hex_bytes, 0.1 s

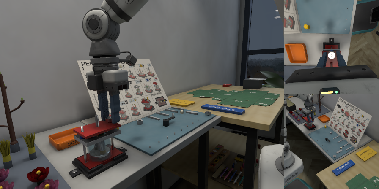R -90 135 420, 1 100 -1, 77 -1 -63, 31. Camera 245, -1 19 98, 100 5 0

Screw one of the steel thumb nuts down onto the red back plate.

800800800800800800FEE
